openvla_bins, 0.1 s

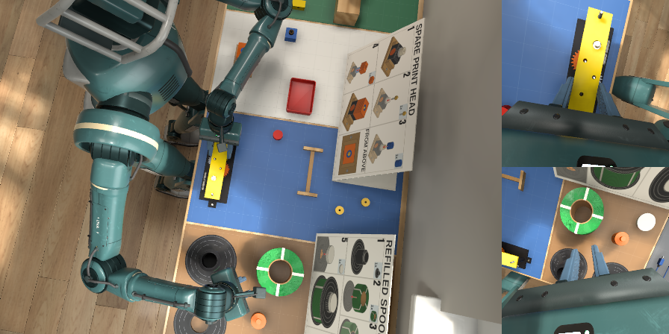R -18 301 1158, 31 9 95, 35 92 -20, 24. L -90 -43 1349, -7 58 81, -99 -16 3, 43. Base. Camera 1368, 1 -22 -98

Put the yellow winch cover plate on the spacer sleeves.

128 128 128 128 128 128 55 128 127 129 128 128 128 78 128 128 128
